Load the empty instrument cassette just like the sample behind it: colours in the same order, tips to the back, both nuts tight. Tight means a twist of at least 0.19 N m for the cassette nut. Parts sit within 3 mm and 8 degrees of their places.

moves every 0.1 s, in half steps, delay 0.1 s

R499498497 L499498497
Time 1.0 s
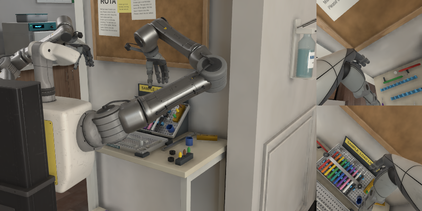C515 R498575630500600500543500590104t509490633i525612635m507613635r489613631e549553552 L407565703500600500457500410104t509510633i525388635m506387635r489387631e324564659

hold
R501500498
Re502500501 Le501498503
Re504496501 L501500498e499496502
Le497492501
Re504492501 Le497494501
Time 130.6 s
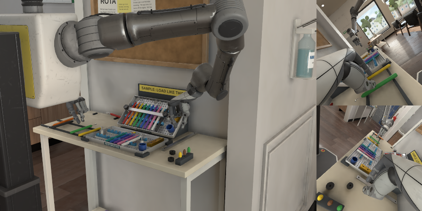C515 R521608582500600500420500560005t516533634i518562635m507548568r489546560e552504504 L409624653534590473428544554008t516467635i516433636m507453581r489457571e317530665

L499506497
hold
L499498496
hold
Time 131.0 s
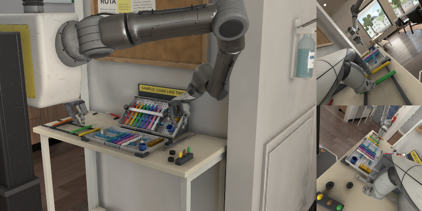C515 R522608583500600500420500560005t516533634i518562635m507548568r489546560e552504504 L409626653536590474428544553008t516467635i516433636m507453581r489457571e316532665

hold
L501498498
L501498496
hold
hold
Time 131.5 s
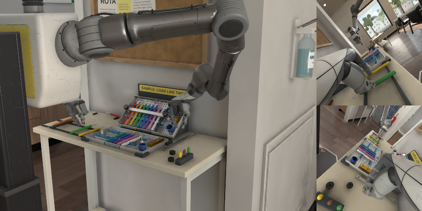C515 R522608583500600500420500560005t516533634i518562635m507548568r489546560e552504504 L409626653536590474428544553008t516467635i516433636m507453581r489457571e316532665

hold
L500506500
L500514500
L501522498
L501526498
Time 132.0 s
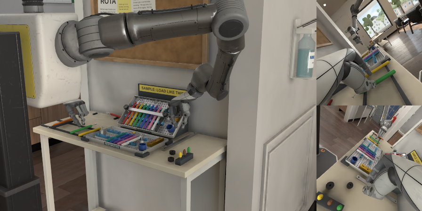C515 R522608583500600500420500560005t516533634i518562635m507548568r489546560e552504504 L409627653536590474428544553008t516467635i516433636m507453581r489457571e317533665

L500520500
L498512499
L498506499
hold
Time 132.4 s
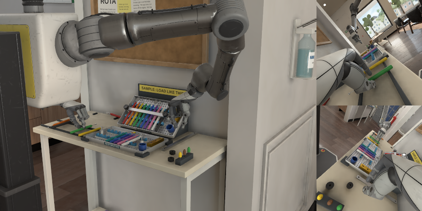C515 R522608583500600500420500560005t516533634i518562635m507548568r489546560e552504504 L410632653536590474428544553008t516467634i516433636m507453581r489457571e318536665

hold
Lt501497500i501504500
Lt501495500i501506500
hold
Lt501496500i501506500
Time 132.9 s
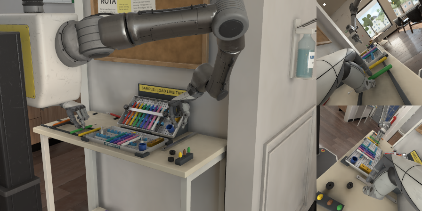C515 R522609583500600500420500560005t516533634i518562635m507548568r489546560e552504504 L410632653536590474428544553002t516462634i517436636m507453581r489457571e318537665

Lt500498499i500504498m500500499
Lt500494498i501508497m500500497r500500498
Lt501489496i502512495m500500496r500500497
Lt501488496i502511496r500500497
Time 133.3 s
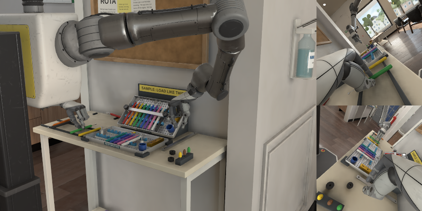C515 R522608582500600500420500560005t516533634i518562635m507548568r489546560e552504504 L409632653536590474428544553001t516462634i517438635m507452580r489456571e318537665

L499494497t501489496m500500497r500500497
L499484497t501489497m500500497r500500497
L501462496t501489497m500500497r500500497
L506434494t501489497m500500497r500500497
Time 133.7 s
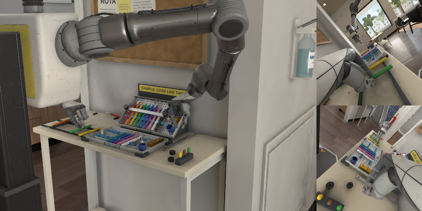C515 R522608583500600500420500560005t516533634i518562635m507548568r489546560e552504504 L409631653536590474428544553000t517461634i517439635m507452575r489456567e318536665

L523424483t501489497m500500497r500499497
L546436465t501489497m500500497r500499497
L574462447500498500500t501489497m500500497r500499497
L596482432t501489496m500500497r500499498
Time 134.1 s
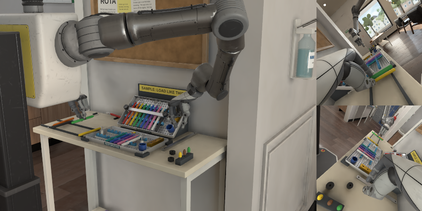C515 R522608582500600500420500560005t516533634i518562635m507548568r489546560e552504504 L414618650536590474428544553000t517461634i518439635m507452572r489456563e316528665

L605496424t501489496m500499497
L610502422t501489496r500498499
L603518424500498500500t501489497
L590542432t501489497
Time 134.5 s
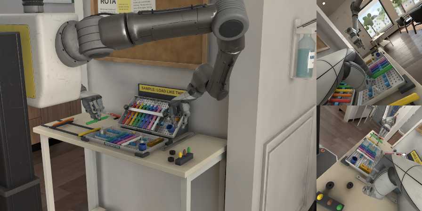C515 R522608583500600500420500560005t516533634i518562635m507548568r489546560e552504504 L435616635535590474427544553000t517461634i518439635m507451568r489454561e329536670

L567550447t501489497
L541542468501498498500t501489496
L518526485t501489496
L504512495t501489496
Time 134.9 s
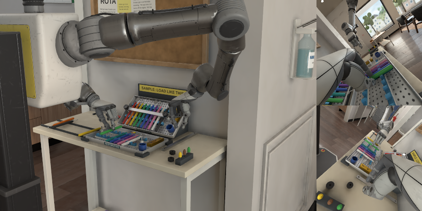C515 R522609582500600500420500560005t516533634i518562635m507548568r489546560e552504504 L450625625535590475426543552000t517461634i518439635m507451568r489453560e342549670

Lt501489497
Lt501489497
Lt501489497
Lt501489497
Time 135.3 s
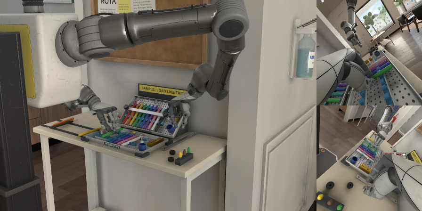C515 R522608582500600500420500560005t516533634i518562635m507548568r489546560e552504504 L451627624535590475426543552000t517461634i518439635m507451568r489453560e342551670

Lt501489496
Lt501489496
L496498501t501489496
Lt501489497
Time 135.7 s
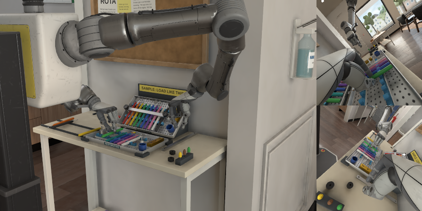C515 R522608582500600500420500560005t516533634i518562635m507548568r489546560e552504504 L451627624536590475426543552000t517461634i518439635m507451568r489453560e342551670

Lt501489497
Lt501489497
L499500497t501489496
L501502498t501489496
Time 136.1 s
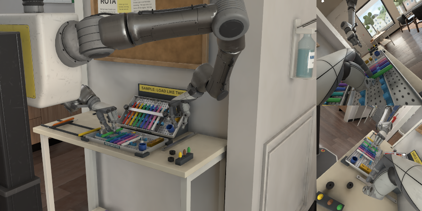C515 R522608582500600500420500560005t516533634i518562635m507548568r489546560e552504504 L451627624536590475426543552000t517461634i518439635m507451568r489453560e342551670

L501504498t501489496
L500506500499500497500t501489497
L500508500t501489497
L500512500t501489497
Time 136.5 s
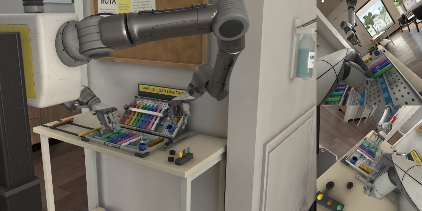C515 R522608582500600500420500560005t516533634i518562635m507548568r489546560e552504504 L451628624536590475426544552000t517461634i518439635m507451568r489453560e342553669

L499514497t501489496
L499512497t501489496
L498508499t501489496
Lt501489497
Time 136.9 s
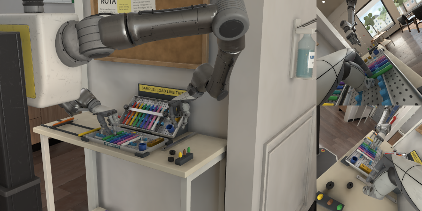C515 R522608582500600500420500560005t516533634i518562635m507548568r489546560e552504504 L451631624536590474427545551000t517461634i518439635m507451568r489453560e342555668

Lt501489497
Lt501489497
Lt501489496
Lt499505500i500501500
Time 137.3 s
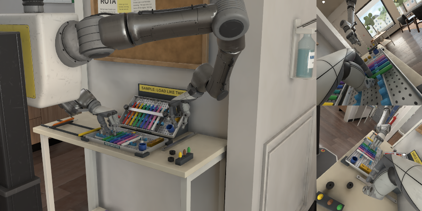C515 R522608582500600500420500560005t516533634i518562635m507548568r489546560e552504504 L451631624536590474427545551000t517461634i518439635m507451568r489453560e342555668

Lt499504500i500501500
Lt499504500i500501500
Lt499504500
Lt500501500i500501500
hold
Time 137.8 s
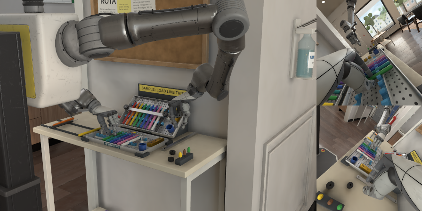C515 R522608582500600500420500560005t516533634i518562635m507548568r489546560e552504504 L451631624536590474427545551005t516466634i517438636m507451568r489453560e342555668

hold
Lt500499501
Li500501499
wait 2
L499490497t500500499
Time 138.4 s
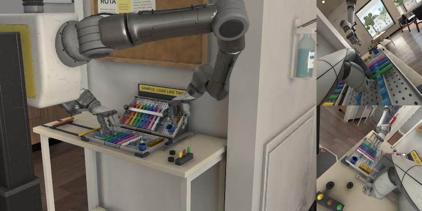C515 R522608582500600500420500560005t516533634i518562635m507548568r489546560e552504504 L451631624536590475427544551003t516464635i517438635m507451568r489453560e342555668

L496476499t500501499
L493454502t500501499
L485438505500502500500t500501500
L464446519
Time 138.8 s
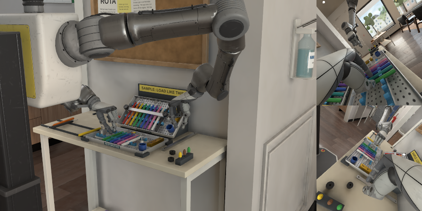C515 R522609583500600500420500560005t516533634i518562635m507548568r489546560e552504504 L450624625536590475427544551004t516465634i517439635m507451568r489453560e341552669

L438466533500504500500
L413484550500506500500
L397498559499506502500e439440492
L401518559499506502500e453458490
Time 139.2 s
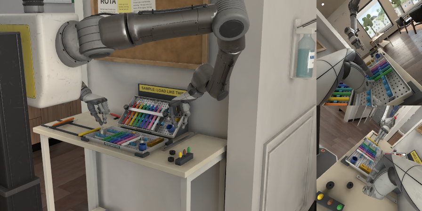C515 R522608582500600500420500560005t516533634i518562635m507548568r489546560e552504504 L437618633536590474428544554004t516465634i517439635m507451568r489453560e332540670

L415534549498506499500
L445538531
L469532517499502502500
L490516505
